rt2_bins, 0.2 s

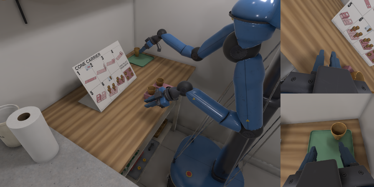R 763 -305 963, 71 8 -70, 11 -99 0, 63. L 409 261 960, 76 23 -60, 52 -78 35, 20. Base. Camera 102 868 1591, 39 -67 -64, -86 -50 0

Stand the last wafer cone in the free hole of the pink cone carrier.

0 153 107 127 129 128 125 84 128 128 128 128 128 128 201 128 128 128
